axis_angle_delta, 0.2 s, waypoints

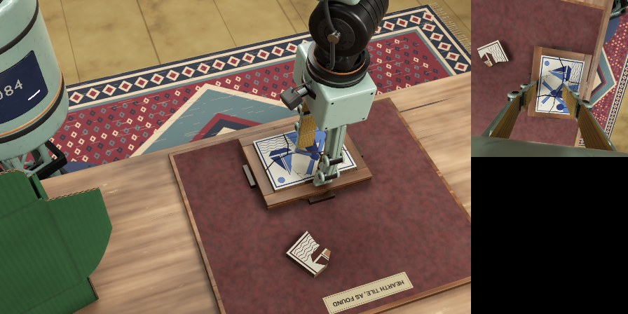R 642 296 66, -6 3 -100, -89 46 7, 73. Camera 988 -267 900, -43 44 -79, 72 70 0

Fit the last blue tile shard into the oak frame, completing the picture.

position: 0.0 0.0 6.0; rotation: -0.22 -0.85 -0.48 0.2; gripper: 9.5
